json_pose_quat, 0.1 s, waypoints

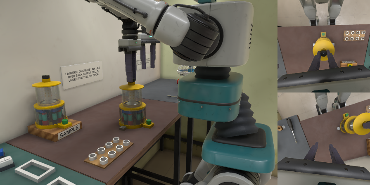R 402 -219 233, 0 0 -100, 43 90 0, 48. L 372 1 208, 0 0 -100, -11 99 0, 27. Base. Camera -83 740 367, 48 -84 -25, -87 -49 -2
{"right": {"position": [0.402, -0.219, 0.233], "rotation": [0.001, -0.219, -0.976, -0.001], "gripper": 0.048}, "left": {"position": [0.372, 0.001, 0.208], "rotation": [0.000, -0.055, 0.999, 0.002], "gripper": 0.027}, "base": [0.000, 0.000, 0.000]}

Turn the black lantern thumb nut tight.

{"left": {"position": [0.373, 0.001, 0.207], "rotation": [0.000, 0.181, 0.984, 0.000], "gripper": 0.023}}
